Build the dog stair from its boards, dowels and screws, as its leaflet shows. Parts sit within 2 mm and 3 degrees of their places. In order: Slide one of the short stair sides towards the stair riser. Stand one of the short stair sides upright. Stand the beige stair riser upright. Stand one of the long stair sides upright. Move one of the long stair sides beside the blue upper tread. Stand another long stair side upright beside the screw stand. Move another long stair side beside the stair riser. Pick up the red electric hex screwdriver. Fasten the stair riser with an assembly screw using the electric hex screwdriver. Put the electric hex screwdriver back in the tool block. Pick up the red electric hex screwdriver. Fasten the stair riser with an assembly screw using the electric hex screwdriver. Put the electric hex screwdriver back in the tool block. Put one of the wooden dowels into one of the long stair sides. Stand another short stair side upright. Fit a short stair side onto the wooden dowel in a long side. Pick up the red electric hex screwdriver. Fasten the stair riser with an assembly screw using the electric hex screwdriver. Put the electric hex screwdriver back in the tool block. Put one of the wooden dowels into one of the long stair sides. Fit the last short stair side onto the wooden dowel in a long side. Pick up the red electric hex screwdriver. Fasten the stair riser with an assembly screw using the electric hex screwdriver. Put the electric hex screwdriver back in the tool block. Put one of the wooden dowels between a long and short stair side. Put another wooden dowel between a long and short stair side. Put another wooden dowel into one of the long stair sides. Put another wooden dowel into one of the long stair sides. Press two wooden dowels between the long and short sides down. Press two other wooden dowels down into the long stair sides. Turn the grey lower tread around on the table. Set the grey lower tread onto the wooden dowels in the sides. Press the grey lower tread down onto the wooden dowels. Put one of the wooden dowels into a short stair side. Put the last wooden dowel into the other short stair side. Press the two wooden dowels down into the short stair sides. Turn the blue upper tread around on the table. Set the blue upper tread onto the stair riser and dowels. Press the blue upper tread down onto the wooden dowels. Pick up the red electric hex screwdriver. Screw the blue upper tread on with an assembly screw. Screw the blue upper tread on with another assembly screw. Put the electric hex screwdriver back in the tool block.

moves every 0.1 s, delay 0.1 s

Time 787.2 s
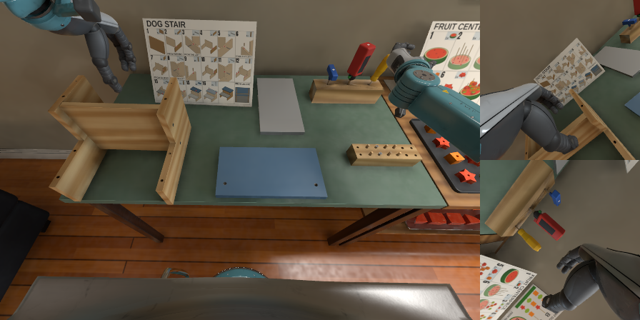C556 R632574390589505545455499589058t515510625i521583625m504583625e619563277 L445557341500600498500498400059t516491624i521417625m504417625e393548286

hold
hold
Rt500496500i499505501m500492497
Rt500489500i497513501m500477486
Rt500482499i495518499m501463464
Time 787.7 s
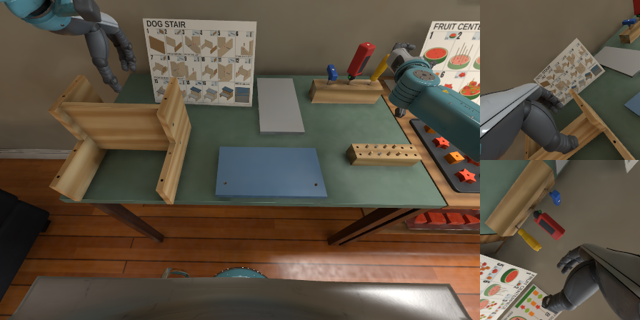C556 R632574390589505545455499589059t515508625i520587626m504578623e619563277 L445557341500600498500498400059t516491624i521417625m504417625e393548286

Rt501482498i496516497m502471457
Ri497509498m501485470
Rt500494499
Rm500499494
Rm500500495
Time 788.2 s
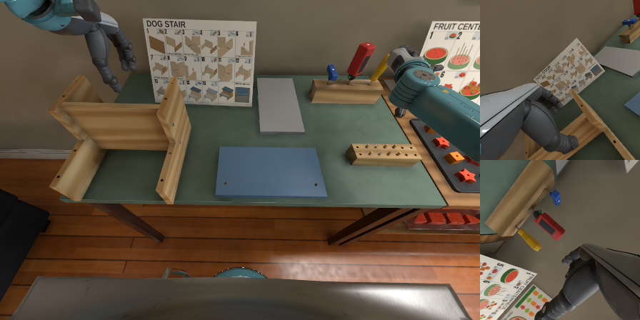C556 R632574390589506545455499589072t515488623i515606624m506543579e619563277 L445557341500600498500498400059t516491624i521417625m504417625e393548286

R500502497498500502500t500510501i500496501
R501506489494498508500t500512502i500491502
R501510482491497514500t500512501i500489501
R501512479489497516500t500512500i500487500
R501512480488497516500t500510500i500489500
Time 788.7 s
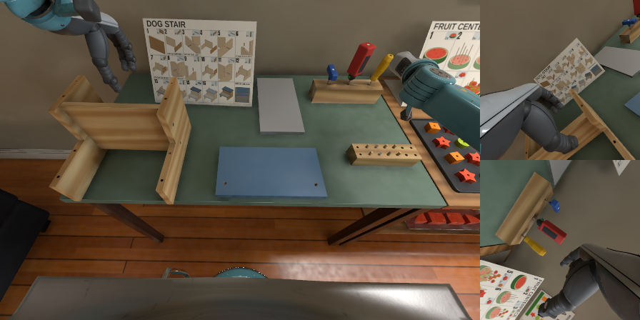C556 R633577385586521546452501588054t515500625i515595626m506543574e623561273 L445557341500600498500498400059t516491624i521417625m504417625e393548286

R501512480488497516500t500511500i500488500
R502512480489497516500t500512500i500487500
R502512480489497516500t500511500i500488500
R502512481488496516500t500509500i500488500
R502513481488496517500t500508500i500488500
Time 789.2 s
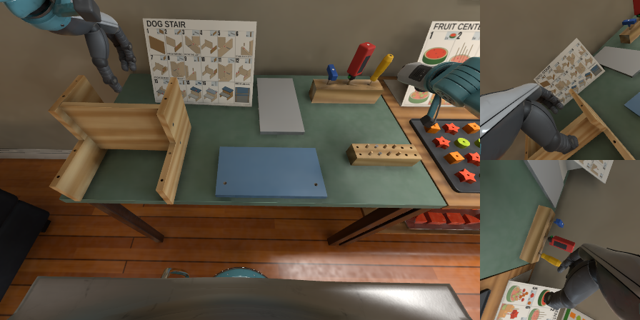C556 R633585374573553543446505584027t515517625i515575625m506543574e631554265 L445557341500600498500498400059t516491624i521417625m504417625e393548286

R502513480488497517500t500509500i500495500
R503513480488497516500t500503500i500495500
R503513481488497516500t500504500
R502514481489497517500t500502499i500496499
R502514481489497517500t500502500i500499500
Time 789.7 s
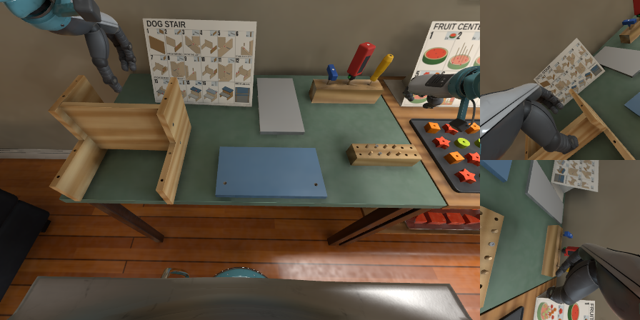C556 R633593362549581532439505579013t515526625i516566625m506543574e635548259 L445557341500600498500498400059t516491624i521417625m504417625e393548286

R503514481488497516500t500503499i500497499
R503514481488497516500t501507498i501493498m500500498
R502514481488497516500t500501500i499500500m501500500
R502515481488497516500i499503501
R502516481488497516500m500500501
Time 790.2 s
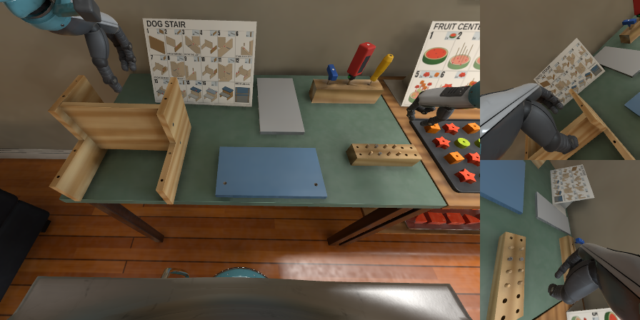C556 R634601353525595517434504575008t516530624i516562625m506543573e635548258 L445557341500600498500498400059t516491624i521417625m504417625e393548286

R502519482489497516500
R502524484490497515500
R502528487492498511500
R501528493495499506500
R500523498
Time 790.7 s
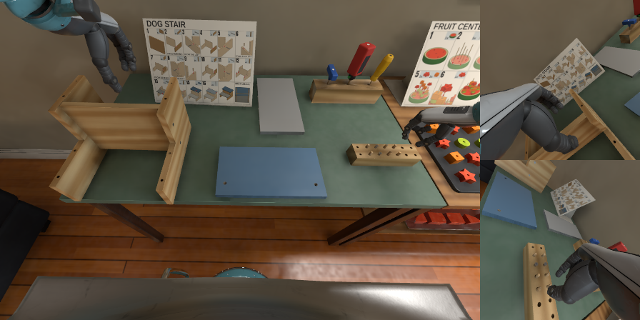C556 R634612344500600501430500571011t515528624i515565625m506543574e632553262 L445557341500600498500498400059t516491624i521417625m504417625e393548286

R500512500
hold
hold
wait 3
R500500501
hold
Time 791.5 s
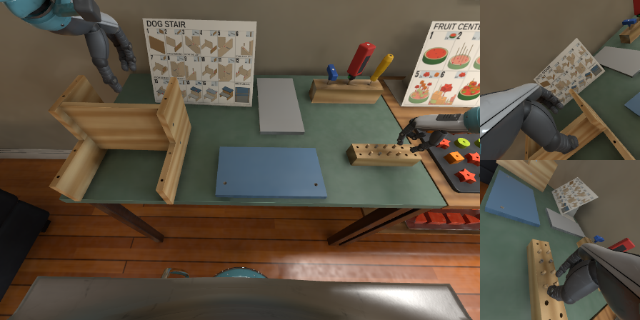C556 R634617344500600500430500571011t515528624i515565625m506543574e631556263 L445557341500600498500498400059t516491624i521417625m504417625e393548286

R500500501
hold
hold
R499506500
R499512500
R500516500
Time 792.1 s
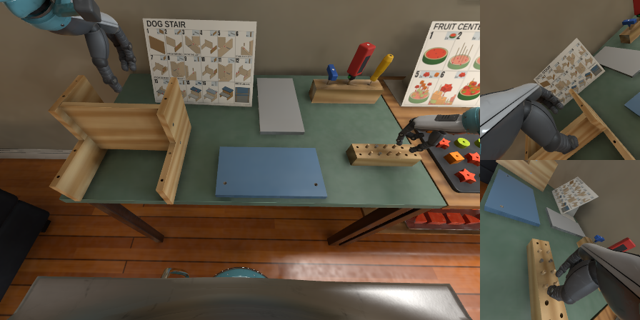C556 R634619344500600500430500571011t515528624i515565625m506543574e630557264 L445557341500600498500498400059t516491624i521417625m504417625e393548286

R500515500
R500514500
R500512500
R500507500501500499500
hold
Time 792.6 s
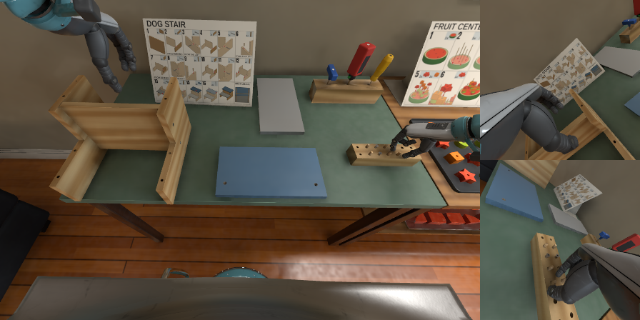C556 R634626344500600500430500571011t515528624i515565625m506543574e628560266 L445557341500600498500498400059t516491624i521417625m504417625e393548286

R500500499
hold
R500500500
Rt500505500i500495500
hold
Rt500505500i501494500
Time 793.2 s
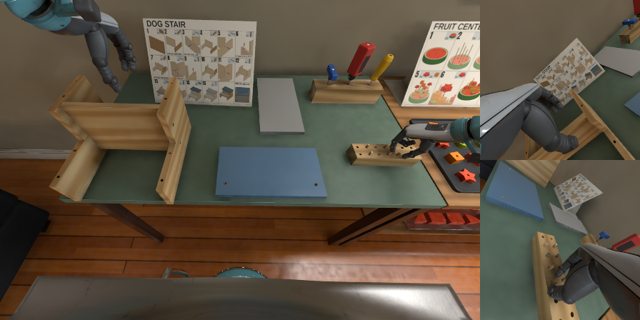C556 R634626344500600501430500571010t515529624i515565626m506543574e629560265 L445557341500600498500498400059t516491624i521417625m504417625e393548286

Rt500504500i501494500
Rt500504500i501494500
Rt500504500i501494500
Rt500504500i501494500
Rt500502499i500496498
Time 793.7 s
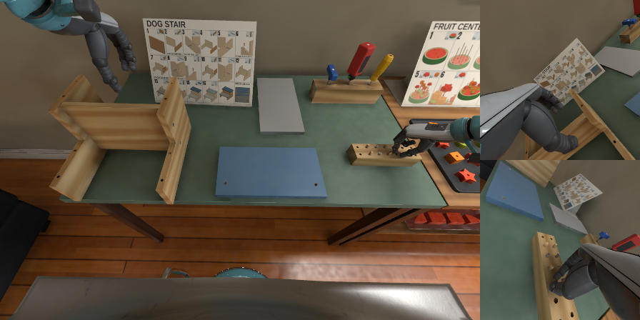C556 R634626344500600501430500571000t515536625i516556626m506543574e629560265 L445557341500600498500498400059t516491624i521417625m504417625e393548286

Rt501507497i501492496m500500498
Rt501513495i502488495m500500497
Rt501514495m500500497
Rm500500497
Ri502488495m500500497
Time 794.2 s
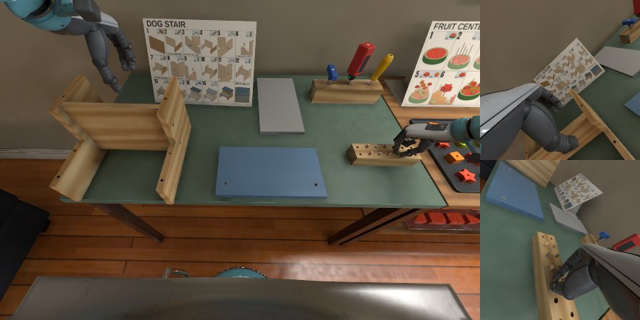C556 R634626344500600500430500571000t515537624i517554625m506543571e629560265 L445557341500600498500498400059t516491624i521417625m504417625e393548286

Rt502512496m500500497
Rm500500497
hold
R500499500m500500497
R500492500e503493499
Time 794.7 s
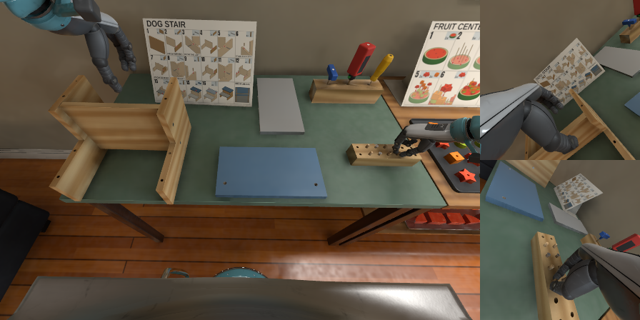C556 R634626344500600500430500571000t515537624i517554625m506543567e629560265 L445557341500600498500498400059t516491624i521417625m504417625e393548286

R500483500m500500497e506488497
R501471500
R500463500
R500453500499500501500m500501499
R500447500
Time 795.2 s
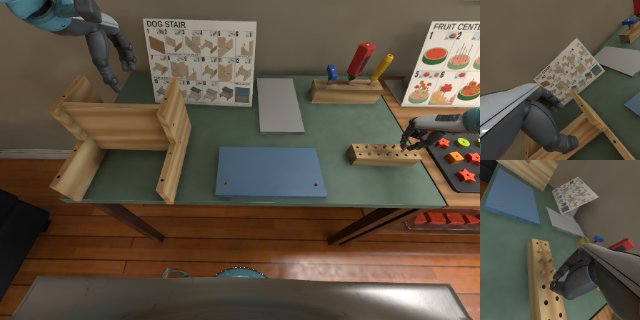C556 R634613344500600501430500571000t515537624i517554625m506543564e632552262 L445557341500600498500498400059t516491624i521417625m504417625e393548286

R500444500
R500444500500500500500
R500443500
R500444500
R500449500
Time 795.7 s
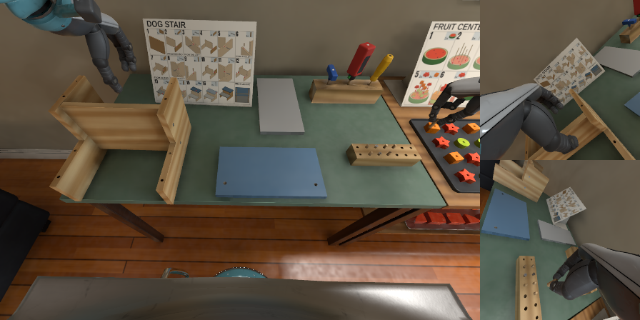C556 R634586344500600500430500571000t515537624i517554625m506544563e634545261 L445557341499600498500498400059t516491624i521417625m504417625e393548286

R500456500
R500464500
R500473500t503512496m500501500
R500485500e499491502
hold
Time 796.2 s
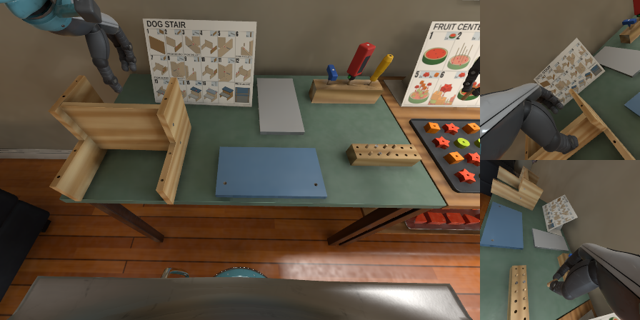C556 R634565344500600500430500571000t515537624i517554625m506545563e633539265 L445557341499600498500498400059t516491624i521417625m504417625e393548286

hold
R500500500
hold
B501501503
B501505512
B501510526
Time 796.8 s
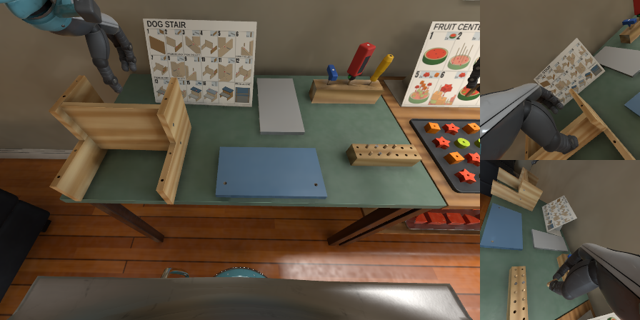C556 R634564344500600500430500571000t516537624i517554625m506545563e633537265 L445557341499600499500499400059t516491624i521417625m504417625e392548286

B500515539
B500519551
B501522560
B501524567
B501526572
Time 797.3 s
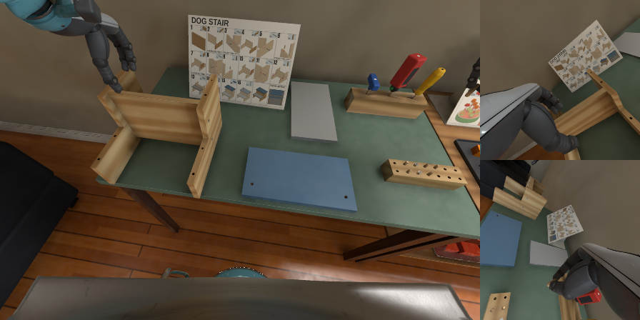C556 R634564344500600500430500571000t516537624i517554625m506545563e633537265 L445557341499600499500499400059t516491624i521417625m504417625e392548286

B500528575
B500528574
B500526570
B501523564
B501520556
